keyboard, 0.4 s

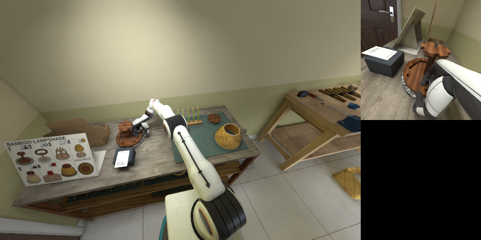R -323 794 601, 0 92 -40, -100 -2 -5, 12, tips 25 42 154, 25 86 157, 9 64 89, -15 60 80, -31 59 72. Base. Camera 822, 0 71 71, 100 0 0

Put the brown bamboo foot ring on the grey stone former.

> d2 f3 x12 thumb -1 0 1
